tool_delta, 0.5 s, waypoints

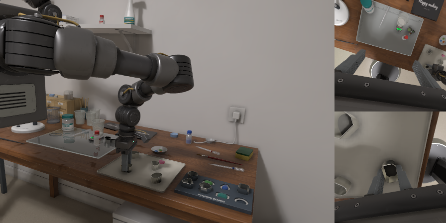R -138 424 837, 0 100 0, -20 0 -98, 29. L -467 48 1026, 7 97 25, 96 0 -28, 110. Base. Camera 1209, 1 22 97, 100 -6 0

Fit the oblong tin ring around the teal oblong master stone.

R499500490500500500497 B500500500
